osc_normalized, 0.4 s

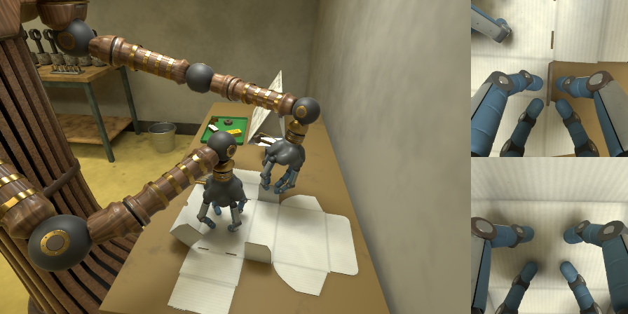R 666 -13 18, -1 -1 -100, 71 70 -1, 62, tips 0 -43 177, 40 1 176, -1 38 176, -40 0 176. L 811 122 80, -27 -14 -95, -70 70 10, 32, tips 0 26 179, 27 0 179, 0 -26 179, -27 0 179. Base. Camera 831 -591 659, -18 82 -55, 98 21 -1

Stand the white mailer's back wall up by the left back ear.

[0.000, 0.000, 0.000, 0.000, 0.000, 0.000, 0.26, 0.000, 0.000, 0.000, 0.000, 0.000, 0.000, 0.000, 0.000, 0.000, 0.000, 0.000, 0.000, -0.010, -0.037, -0.138, -0.003, 0.003, -0.024, 0.81, 0.000, -0.039, 0.000, -0.034, 0.000, 0.001, 0.000, 0.033, 0.002, 0.041, 0.000, 0.002, 0.000, 0.000, 0.000]
